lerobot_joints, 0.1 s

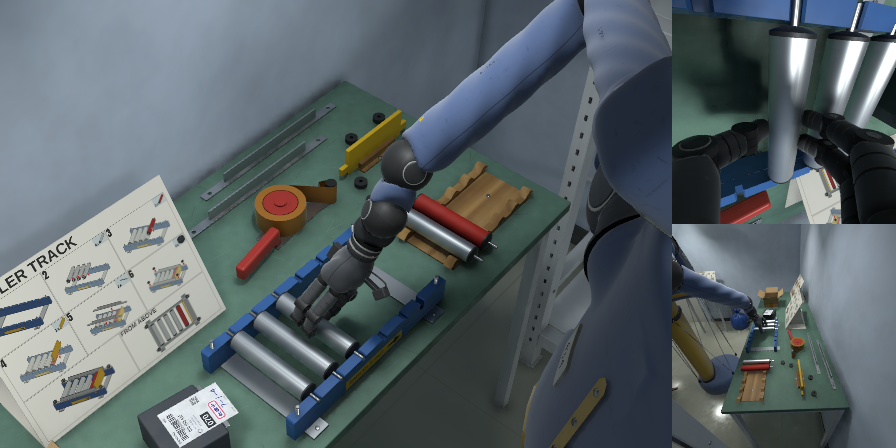R joints 20 85 -63 120 -24 -20 46, 531 -473 65, 40 23 -88, 44 80 41, 31, tips 0 -27 176, 15 27 177, -15 26 177. Torso joints 888. Base. Camera 281 603 1460, 14 -68 -72, -98 -20 1
{"j1.pos": 20.4, "j2.pos": 84.8, "j3.pos": -62.7, "j4.pos": 120.2, "j5.pos": -24.4, "j6.pos": -19.6, "j7.pos": 46.5, "grip.pos": 20, "thumb_x.pos": 0.0, "thumb_y.pos": -26.6, "thumb_z.pos": 175.6, "index_x.pos": 15.2, "index_y.pos": 27.1, "index_z.pos": 177.4, "middle_x.pos": -15.2, "middle_y.pos": 26.0, "middle_z.pos": 177.4, "t1.pos": 888.0, "forward.pos": 0.0, "left.pos": 0.0, "turn_left.pos": 0.0}

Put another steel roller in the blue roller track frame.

{"j1.pos": 20.3, "j2.pos": 84.8, "j3.pos": -62.7, "j4.pos": 120.0, "j5.pos": -24.3, "j6.pos": -19.6, "j7.pos": 46.4, "grip.pos": 12, "thumb_x.pos": 0.0, "thumb_y.pos": -28.2, "thumb_z.pos": 175.6, "index_x.pos": 15.2, "index_y.pos": 27.2, "index_z.pos": 177.5, "middle_x.pos": -15.2, "middle_y.pos": 26.2, "middle_z.pos": 177.5, "t1.pos": 888.0, "forward.pos": 0.0, "left.pos": 0.1, "turn_left.pos": 0.0}
